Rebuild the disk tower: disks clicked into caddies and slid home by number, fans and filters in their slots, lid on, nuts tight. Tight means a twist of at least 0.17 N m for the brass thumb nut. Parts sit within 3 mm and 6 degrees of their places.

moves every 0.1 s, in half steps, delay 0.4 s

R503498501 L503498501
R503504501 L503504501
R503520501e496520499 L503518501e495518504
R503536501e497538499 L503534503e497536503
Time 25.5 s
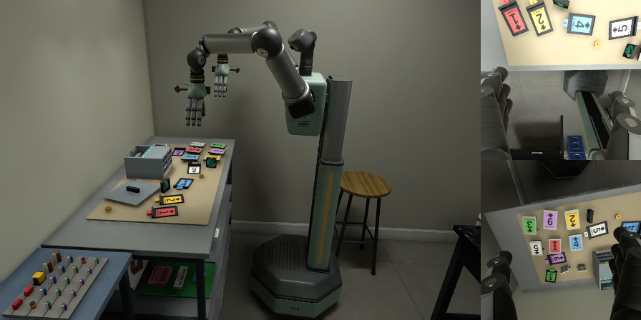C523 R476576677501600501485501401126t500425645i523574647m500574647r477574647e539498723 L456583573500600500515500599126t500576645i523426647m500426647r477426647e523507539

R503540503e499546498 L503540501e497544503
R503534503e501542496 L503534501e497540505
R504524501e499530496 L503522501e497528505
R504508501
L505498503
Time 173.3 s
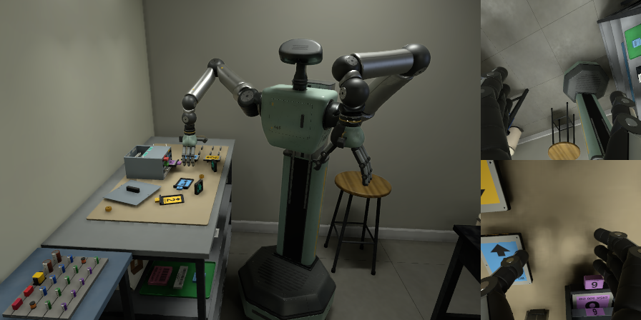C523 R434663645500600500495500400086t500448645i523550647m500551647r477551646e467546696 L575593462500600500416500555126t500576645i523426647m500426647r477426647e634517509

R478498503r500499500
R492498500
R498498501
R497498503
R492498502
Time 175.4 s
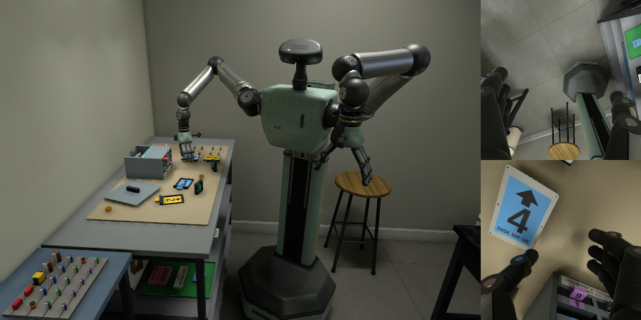C523 R426660651501600500558499418068t500459645i523545647m500545647r477544647e467543695 L575593462500600500416500555126t500576645i523426647m500426647r477426647e634517509

R511490522500410500500e516482497
R511492522500410500500
R511494522500408500500
R511494522500408500500
R511496522500410500500
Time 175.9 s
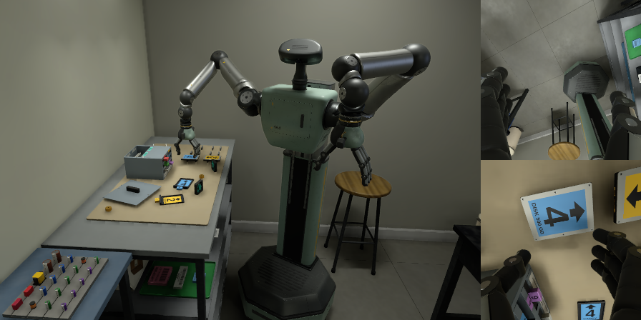C523 R428658657501600500600499490080t500451645i523549647m500548647r477548647e471536693 L575593462500600500416500555126t500576645i523426647m500426647r477426647e634517508

R511502522500410500500
R508506520500410500500
R508508520500412500500e500492494
R508508519498420501500
R507506517498434501500
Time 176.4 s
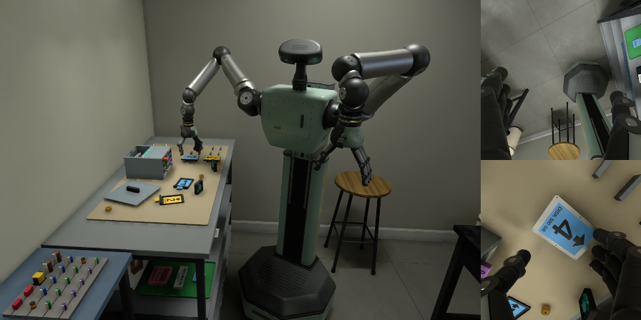C523 R431657663501600500572499569080t500450645i523549647m500548647r477548647e475530691 L575593462500600500416500555126t500576645i523426647m500426647r477426647e634517509

R505502509501460502500
R505500503
hold
hold
R501512502
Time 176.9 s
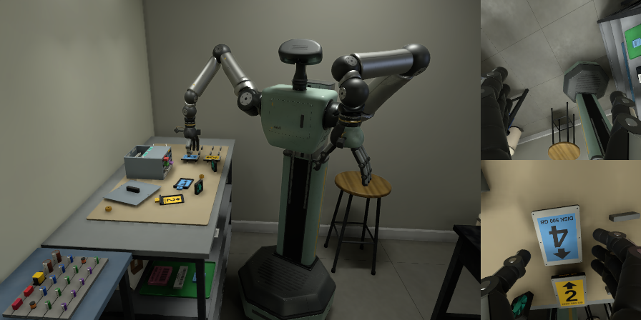C523 R432659668501600499509500600080t500450645i523549647m500548647r477548647e475528689 L575593462500600500416500555126t500576645i523426647m500426647r477426647e634517509

R500526500
R500532500499500498500
R502530499
R502518499
hold
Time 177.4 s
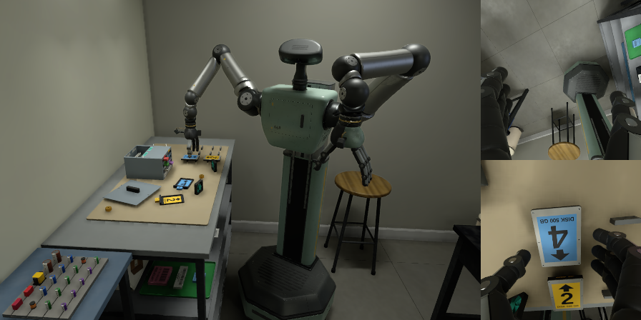C523 R433661668500600500507500600080t500450645i523549647m500548647r477548647e474528688 L575593462500600500416500555126t500576645i523426647m500426647r477426647e634517509

hold
hold
R503498501
Rt500504500i500497500m500496500r500497500
Rt500508500i500493500m500493500r500493500
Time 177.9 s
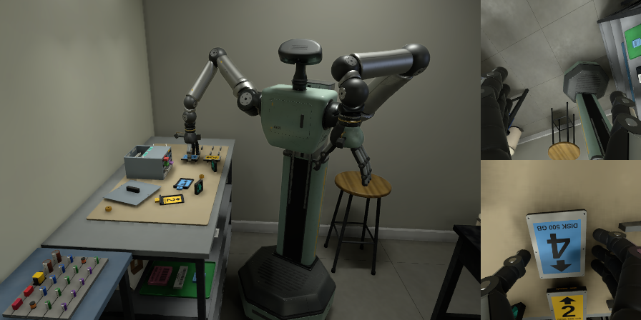C523 R432667667502600500507500600080t500450645i523549647m500548647r477548647e470532689 L575593462500600500416500555126t500576645i523426647m500426647r477426647e634517509

Rt500511500i500490500m500490500r500490500
Rt500510500i500489500m500489500r500489500
Rt500508500i500489500m500489500r500489500
Rt500502500i500501500m500499500r500500499
Rt500509499i500499500m500498500r500499500
Rt500516497i500497499m500496499r500497499
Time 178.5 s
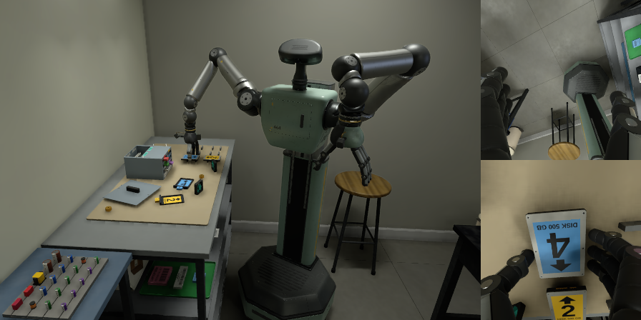C523 R432667667501600500507500600066t500457645i523542647m500541647r477542647e470532689 L575593462500600500416500555126t500576645i523426647m500426647r477426647e634517509

R502490493501494502500t500516497i500494499m500494499r500494499
R502472480503486501500t500518497i500490499m500489499r500490499
R504462451503466501500i500489499r500489499
R504466413504440501500
R505474387506424500500e456502467
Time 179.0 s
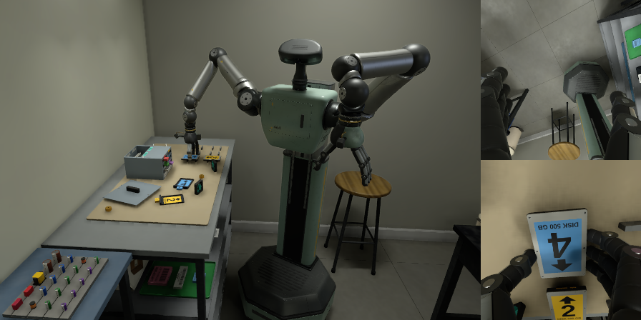C523 R432666667501600500506500600061t500460645i523540647m500540647r477540647e470532689 L575593462500600500416500555126t500576645i523426647m500426647r477426647e634517509

R504478379508418500500e445514465
R504482377508414500500
R506486377508414498500
R504492386508422498500
R506498404508434498500e426564456
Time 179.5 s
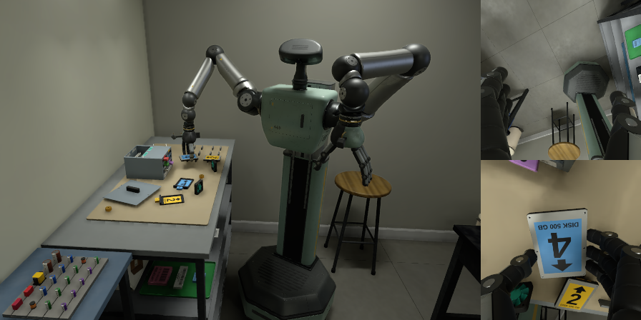C523 R433659647499600504458496591061t500460645i523539647m500539647r477539647e466529683 L575593462500600500416500555126t500576645i523426647m500426647r477426647e634517509

R505498415505442496500
R502506426505450496500
R502518445504464499500
R502518466502478499500
R502508487500490500500
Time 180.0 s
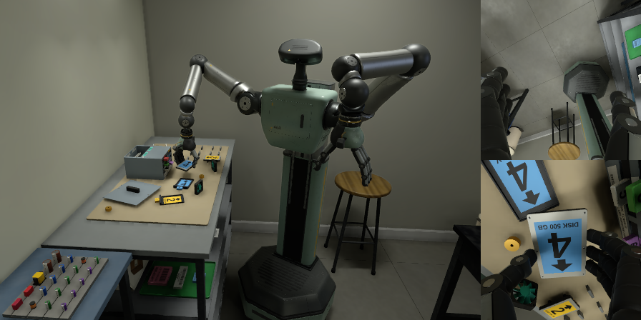C523 R434657617497599511408493539061t500460645i523539647m500539647r477539647e447540670 L575593462500600500416500555126t500576645i523426647m500426647r477426647e634517509

hold
R503496501
hold
R501502489
R498508473499502503500
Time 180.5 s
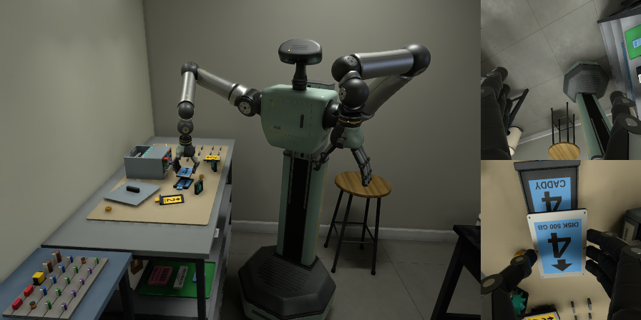C523 R434660607495599513401493515061t500460645i523539647m500539647r477539647e437548659 L575593462500600500416500555126t500576645i523426647m500426647r477426647e635517509

R495512464
R497516463498500501500
R497520471
R500524485
R500520494
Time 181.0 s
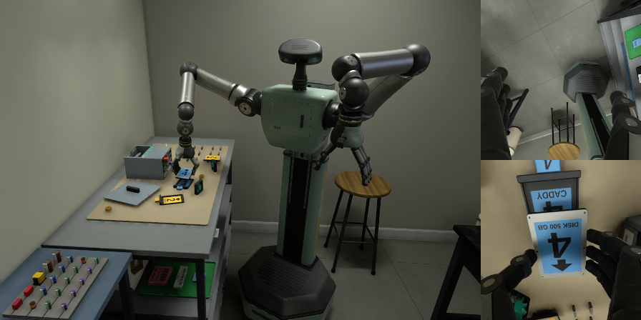C523 R434662603494599512402492516061t500460645i523539647m500539647r477539647e436547656 L575593462500600500416500555126t500576645i523426647m500426647r477426647e634517509

R501510497
R505502496
R510498497
R508498498498500494500
R501500497496502487500
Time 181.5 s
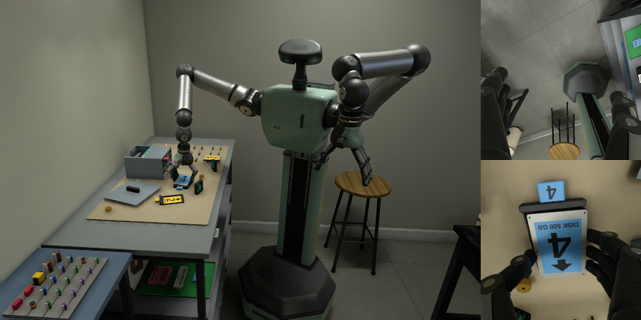C523 R433667597494599512402493516061t500460645i523539647m500539647r477539647e433548646 L575593462500600500416500555126t500576645i523426647m500426647r477426647e635517509

R497500499496502487500
hold
hold
hold
R501500502t500512498i500493499m500493499r500493499
